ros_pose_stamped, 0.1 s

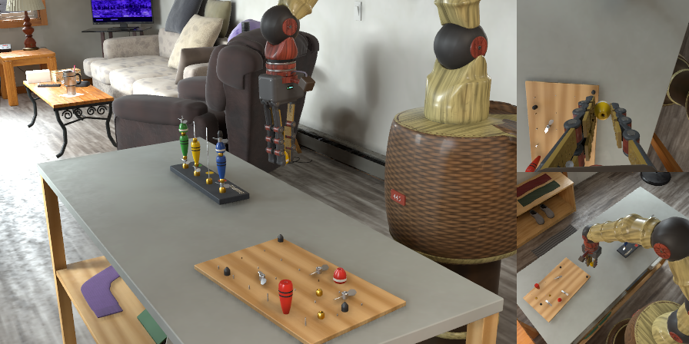R 554 62 207, 0 1 -100, -95 -32 0, 23. Base. Camera 1149 1339 628, -37 -88 -31, -92 39 -3
pose: {position: {x: 0.5538, y: 0.0624, z: 0.2070}, orientation: {x: -0.813, y: 0.583, z: 0.004, w: 0.003}}
gripper: {position: 0.0231}
base: {forward: 0.0000, left: 0.0000, turn_left: 0.000}

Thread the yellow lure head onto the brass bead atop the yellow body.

pose: {position: {x: 0.5600, y: 0.0071, z: 0.2114}, orientation: {x: -0.811, y: 0.586, z: 0.000, w: 0.000}}
gripper: {position: 0.0000}
